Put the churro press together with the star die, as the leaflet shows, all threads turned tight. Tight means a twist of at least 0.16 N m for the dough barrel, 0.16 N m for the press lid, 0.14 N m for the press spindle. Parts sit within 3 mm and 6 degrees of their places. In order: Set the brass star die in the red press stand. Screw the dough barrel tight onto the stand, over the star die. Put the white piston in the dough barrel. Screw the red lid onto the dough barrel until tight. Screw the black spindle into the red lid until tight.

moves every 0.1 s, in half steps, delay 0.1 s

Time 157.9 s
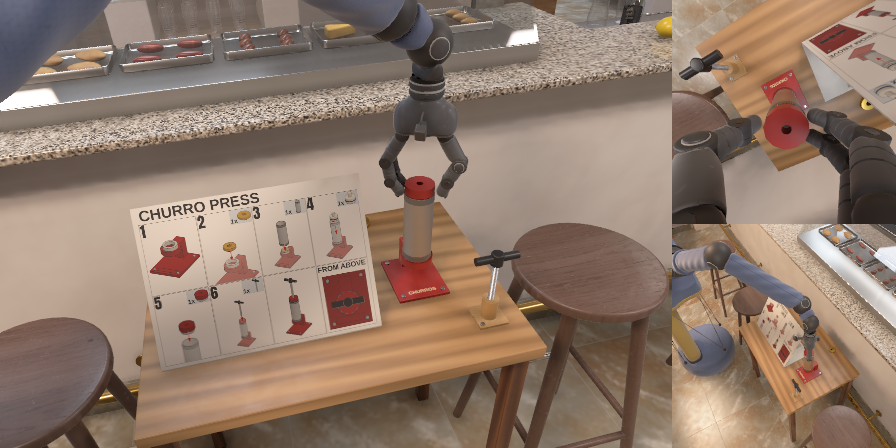C535 R535629465500600500404500530055t500461677i515538678m485539678e463499378

Rt500505500i500501500m500501500
Rt500505500
Rt500501500i500499500m500499500
Rt500504499i500495500m500495499
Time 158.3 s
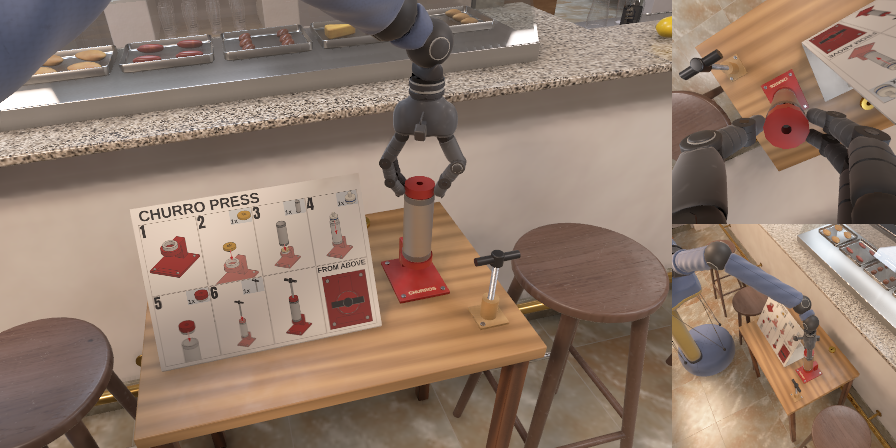C535 R535629465500600500405500530049t500466677i515537678m485538678e463499378

Rt500508498i500491499m500491499
R498496496500502500500t500511497i500489498m500489498
R500496497500512500500i500491498
R500496497500524500500t500512497i500490498m500490498
R498496496500530500500
R498496496500532500500
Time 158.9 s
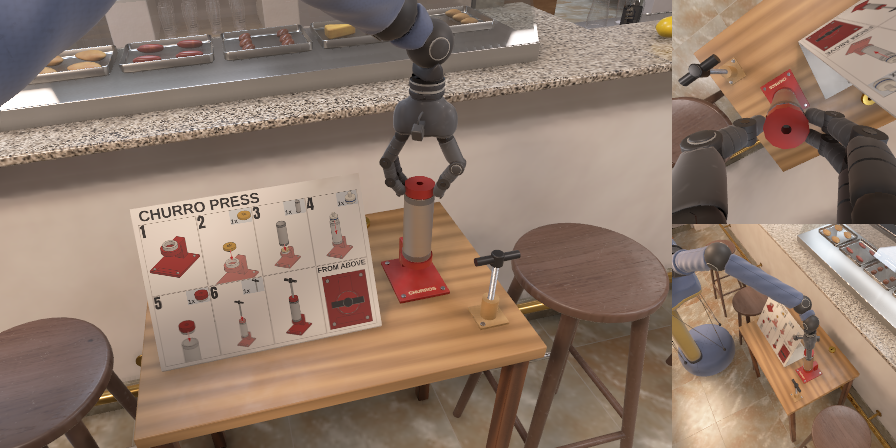C535 R535629465500600500408500538047t500466676i515536678m485537678e464500378

R500496497500532500500
R500496497500530500500
R498496499500518500500
hold
